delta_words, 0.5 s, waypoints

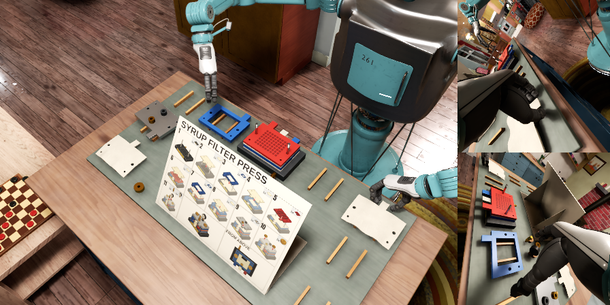R -83 846 924, 0 100 0, 8 0 -100, 96, tips 15 -18 120, 21 112 121, 4 112 122. L 422 983 565, -13 98 -12, 75 2 -66, 31, tips 15 -25 124, 21 -70 125, 4 -71 125. Base. Camera 1012, -3 79 61, 100 3 0

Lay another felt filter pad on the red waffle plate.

R right 0t500500500i500500500m500500500 L left 1 near 1 close 10t500496500i500506500m500506500 B500500500
